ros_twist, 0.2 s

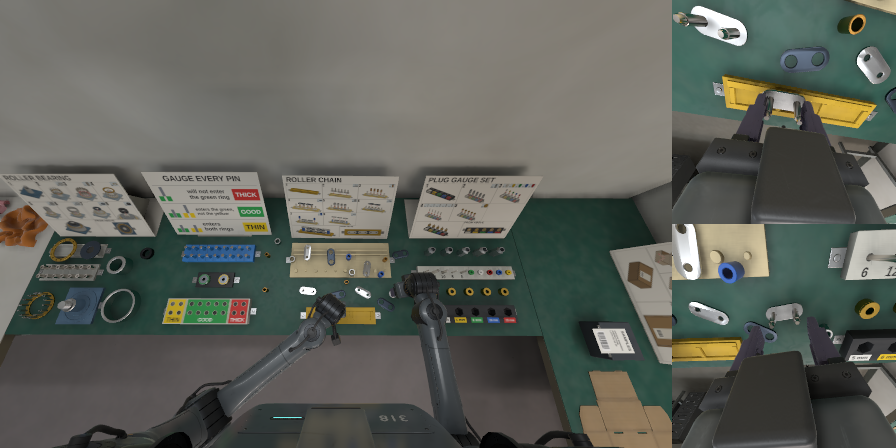R 287 -248 76, 0 1 -100, 15 -99 -1, 63. L 222 17 64, 0 0 -100, 0 -100 0, 50. Base. Head 0 69. Camera 216 0 950, 36 0 -93, 0 -100 0

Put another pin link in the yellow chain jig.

right_twist: {linear: {x: 0.000, y: 0.003, z: -0.073}, angular: {x: -0.04, y: 0.00, z: 0.00}}
right_gripper: {position: 0.063}
left_twist: {linear: {x: -0.045, y: -0.077, z: -0.016}, angular: {x: 0.00, y: 0.00, z: 0.00}}
left_gripper: {position: 0.042}
cmd_vel: {linear: {x: 0.000, y: 0.000}, angular: {z: 0.00}}
head: {pan: 0.00, tilt: 0.00}
